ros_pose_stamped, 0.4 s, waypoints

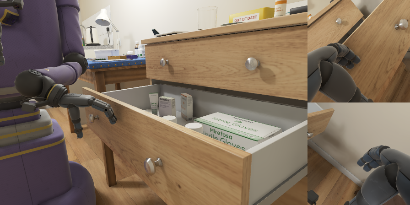R 551 21 285, 0 0 -100, 100 0 0, 83, tips 17 -11 104, 26 92 107, 7 92 107. L 536 203 92, 18 33 -93, -46 -80 -38, 83, tips 17 11 104, 26 -92 107, 7 -92 107. Camera 1064 61 279, -82 52 -24, 55 84 -6
right_pose: {position: {x: 0.5508, y: 0.0207, z: 0.2855}, orientation: {x: -0.707, y: -0.707, z: 0.001, w: 0.000}}
right_gripper: {position: 0.0826}
right_thumb: {thumb_x: 0.0167, thumb_y: -0.0108, thumb_z: 0.1042}
right_index: {index_x: 0.0263, index_y: 0.0917, index_z: 0.1066}
right_middle: {middle_x: 0.0072, middle_y: 0.0917, middle_z: 0.1066}
left_pose: {position: {x: 0.5357, y: 0.2034, z: 0.0920}, orientation: {x: -0.949, y: 0.250, z: -0.044, w: 0.188}}
left_gripper: {position: 0.0826}
left_thumb: {thumb_x: 0.0168, thumb_y: 0.0108, thumb_z: 0.1042}
left_index: {index_x: 0.0263, index_y: -0.0918, index_z: 0.1066}
left_middle: {middle_x: 0.0072, middle_y: -0.0918, middle_z: 0.1066}

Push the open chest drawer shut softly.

right_pose: {position: {x: 0.5508, y: 0.0192, z: 0.2855}, orientation: {x: -0.707, y: -0.707, z: 0.001, w: 0.000}}
left_pose: {position: {x: 0.5361, y: 0.2348, z: 0.0923}, orientation: {x: -0.949, y: 0.250, z: -0.044, w: 0.188}}
